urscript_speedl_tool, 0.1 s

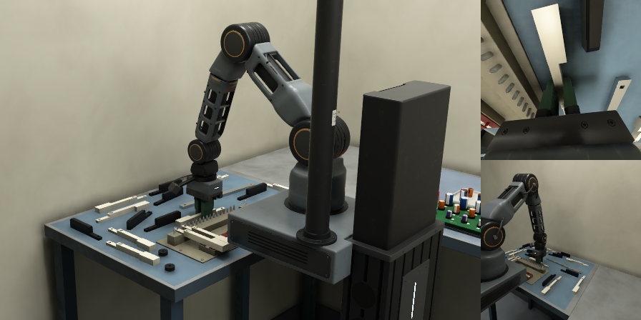R -91 718 1769, 0 100 1, -74 0 67, 12. Base. Camera 735, 1 30 95, 100 -2 0

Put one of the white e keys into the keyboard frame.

speedl(in_tool([0.030, -0.026, -0.108, 0.00, 0.00, -0.43]), a=5)
rq_move(255)
set_base([0.000, 0.000, 0.00])
